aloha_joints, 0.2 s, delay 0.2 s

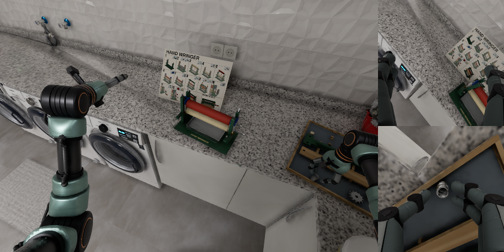R joints 19 41 61 41 -89 -38, 467 -555 53, -2 5 -100, 94 33 0, 30, tips 0 -24 146, 12 23 147, -12 23 147. L joints 22 11 122 4 -83 126, 633 286 384, 87 7 -49, 29 -87 40, 126, tips 0 75 145, 12 -74 147, -12 -74 147. Torso joints 898. Base. Head 0 49. Camera 132 -1 757, 66 0 -75, 0 -100 0
[0.379, 0.185, 2.129, 0.073, -1.446, 2.191, 1.00, 0.000, 0.075, 0.145, 0.012, -0.074, 0.147, -0.012, -0.074, 0.147, 0.334, 0.719, 1.071, 0.711, -1.550, -0.662, 0.23, 0.000, -0.024, 0.146, 0.012, 0.023, 0.147, -0.012, 0.023, 0.147, 0.898, 0.000, 0.000, 0.000, 0.001, 0.850]

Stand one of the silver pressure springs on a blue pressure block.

[0.379, 0.186, 2.130, 0.073, -1.446, 2.191, 1.00, 0.000, 0.075, 0.145, 0.012, -0.074, 0.147, -0.012, -0.074, 0.147, 0.341, 0.703, 1.038, 0.694, -1.524, -0.677, 0.24, 0.000, -0.024, 0.146, 0.012, 0.023, 0.147, -0.012, 0.023, 0.147, 0.898, 0.000, 0.000, 0.000, -0.002, 0.850]
